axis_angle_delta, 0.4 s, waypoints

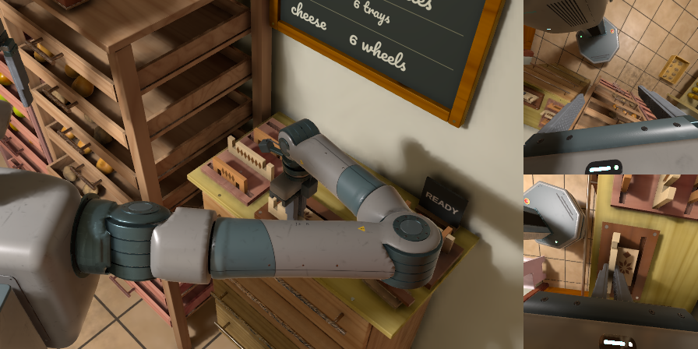R 392 -477 54, 0 0 -100, 80 -61 0, 11. L 342 118 407, 0 0 -100, 0 100 0, 128. Base. Camera -456 -509 1128, 67 9 -74, 13 -99 0

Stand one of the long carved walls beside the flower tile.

right position: 0.0 0.0 0.0; rotation: 0.70 0.71 -0.01 0.1; gripper: 3.6
left position: 0.0 0.0 0.0; rotation: -0.72 -0.70 0.04 0.1
base: 0.0 0.0 0.0
